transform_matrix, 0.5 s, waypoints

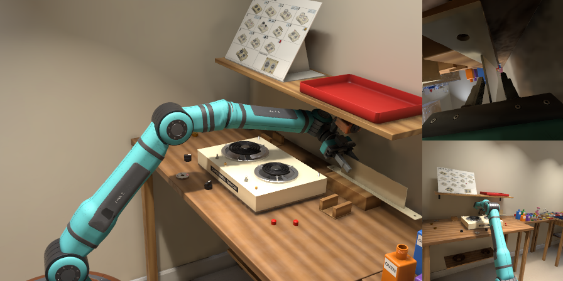R 820 -617 94, -32 -85 -41, 94 -35 0, 36. Base. Camera -628 -1350 826, 67 64 -38, 69 -72 -1
matrix: 0.140 0.938 -0.316 0.820 0.389 -0.345 -0.854 -0.617 -0.911 -0.003 -0.413 0.094; gripper: 0.036
base: 0.000 0.000 0.000

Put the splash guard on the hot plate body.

matrix: 0.135 0.941 -0.310 0.820 0.384 -0.338 -0.859 -0.619 -0.914 -0.003 -0.407 0.094; gripper: 0.000
